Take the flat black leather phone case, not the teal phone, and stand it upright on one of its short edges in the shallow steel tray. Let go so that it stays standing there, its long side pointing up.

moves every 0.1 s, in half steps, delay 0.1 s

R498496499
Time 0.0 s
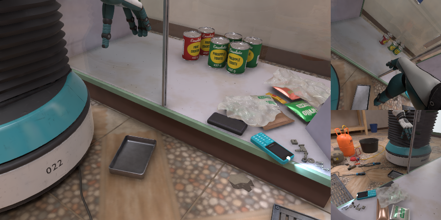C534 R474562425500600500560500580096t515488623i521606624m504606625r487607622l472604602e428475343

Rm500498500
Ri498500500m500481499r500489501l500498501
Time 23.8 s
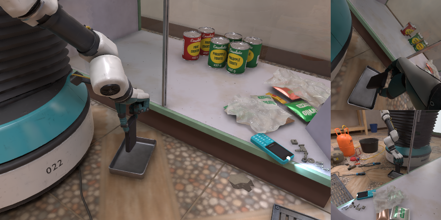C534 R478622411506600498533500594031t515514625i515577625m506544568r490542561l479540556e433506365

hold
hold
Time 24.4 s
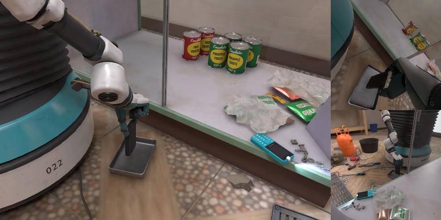C534 R478623411506600498533500594031t515514625i515577625m506544568r490542561l479540556e434506366

hold
hold
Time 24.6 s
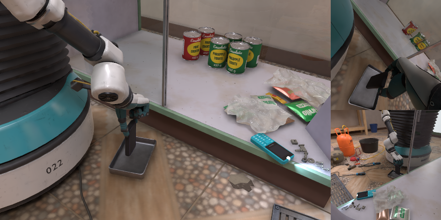C534 R478624411506600498533500594031t515514625i515577625m506544568r490542561l479540556e434506366

hold
R497502501499500497500
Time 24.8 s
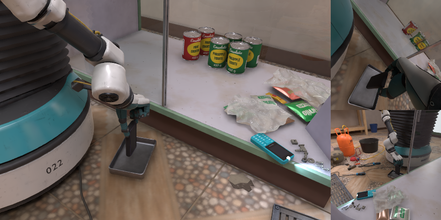C534 R478624411506600498533500594031t515514625i515577625m506544568r490542561l479540556e434506366

R497510501498500495500
R497516501496500491500
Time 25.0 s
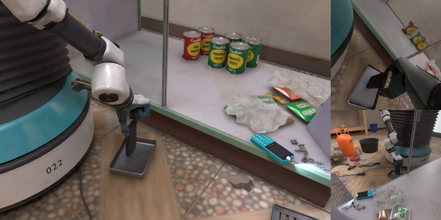C534 R478624411507600497533500594031t515514625i515577625m506544568r490542561l479540556e434507367

R499518502496500491500
R497516501497500494500
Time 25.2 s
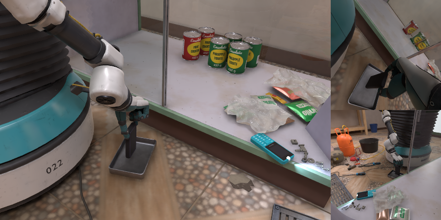C534 R478627411511599496533500594031t515514625i515577625m506544568r490542561l479540556e433509369

R500514500
R500508500
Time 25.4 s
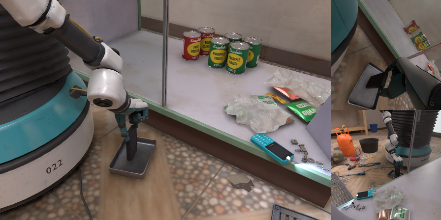C534 R478629411512599495533501594031t515514625i515577625m506544568r490542561l479540556e434510371

R500504500
hold
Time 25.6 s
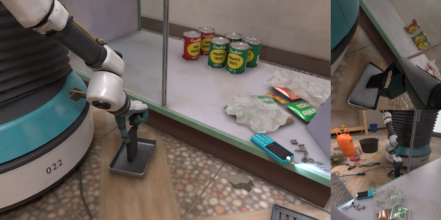C534 R478630411512599495533501594031t514514625i515577625m506544568r490542561l479540556e434510371

hold
hold
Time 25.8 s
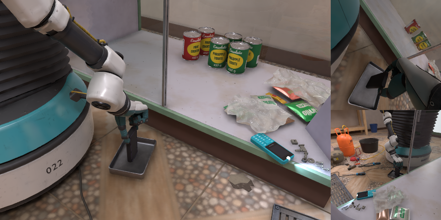C534 R478630411512599495533501594031t514514625i515577625m506544568r490542561l479540556e435510371

R500500500t501503500i500498500
Rt501500500i500499500
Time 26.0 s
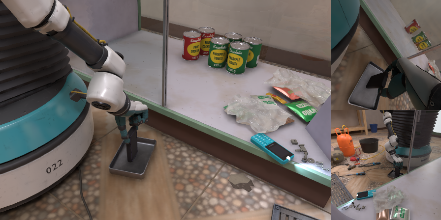C534 R478630411512599495533501594032t514514625i515577625m506544568r490542561l479540556e435510371

R499500502t500498500i500502500
R499498502t499496500i500504500
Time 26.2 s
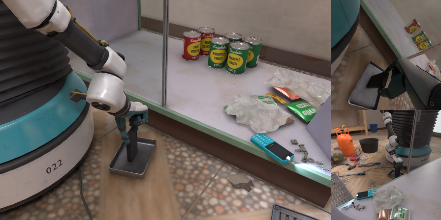C534 R478630411512599495533501594033t515513625i515578625m506544568r490542561l479540556e435510372

Rt500495500i500506500m500500502r500500501l500500501
Rt500497500i500505500m500500504r500500502l500500502
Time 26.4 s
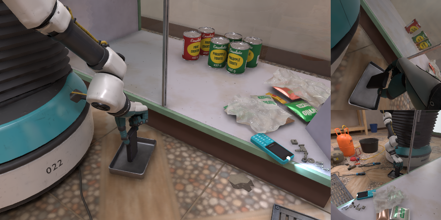C534 R478631411512599495533501594039t514509625i515583625m506544570r490542562l479540556e435510372

Rm500500504
R500494500t500496500i500505500m500500503r500500502l500500502
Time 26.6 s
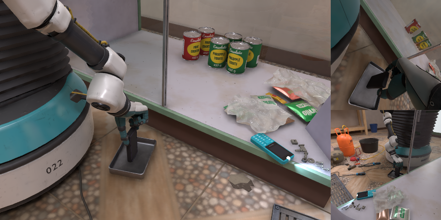C534 R478631411512599495533501594040t515509625i515584625m506544572r490542563l478540557e435510372

R498480499i500504500m500500502
R498464499r500500502
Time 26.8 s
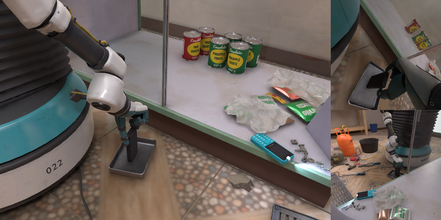C534 R478629411512599495533501594044t515506625i515587625m506544573r490542564l478540558e434510371

R498448499r500499501l501500501
R500438500r500499501
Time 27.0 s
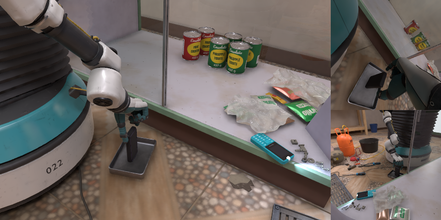C534 R478623411512599495533501594046t515505625i515588625m506544574r490541565l479540559e431507368

R499434502r500499501l500499501
R499434502
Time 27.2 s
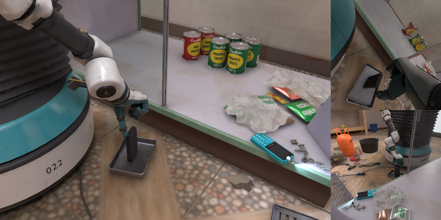C534 R478618411512599495533501594046t515505625i515588625m506544574r490540566l479539559e428504364

R500442500
R500462500
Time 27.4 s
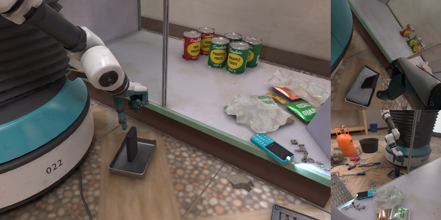C534 R478612411512599495533501594046t515505625i515588625m506544574r490540566l478539560e426501360

hold
hold
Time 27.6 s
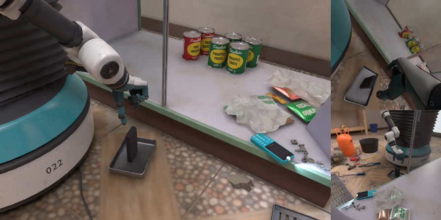C534 R478611411512599495533501594046t515505625i515588625m506544574r490540566l478539560e426500360

hold
hold
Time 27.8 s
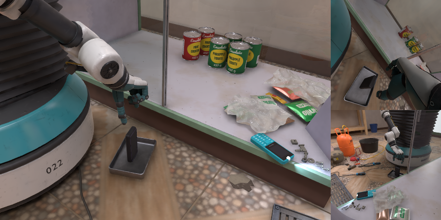C534 R478611411512599495533501594046t515505625i515588625m506544574r490540566l478539560e426500360

hold
hold
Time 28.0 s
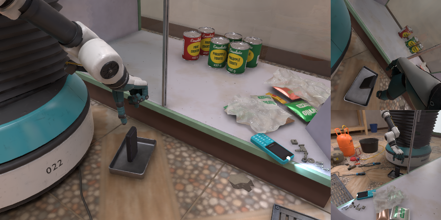C534 R478611411512599495533501594046t515505625i515588625m506544574r490540566l478539560e426500360

hold
hold
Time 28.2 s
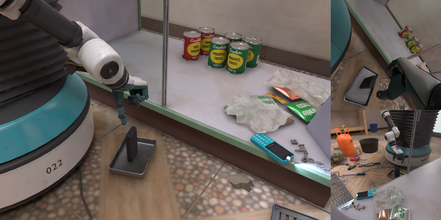C534 R478611411512599495533501594046t515505625i515588625m506544574r490540566l478539560e426500360

hold
hold
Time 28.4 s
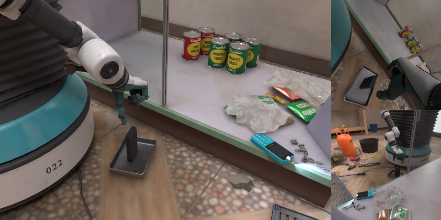C534 R478611411512599495533501594046t515505625i515588625m506544574r490540566l478539560e426500360

done
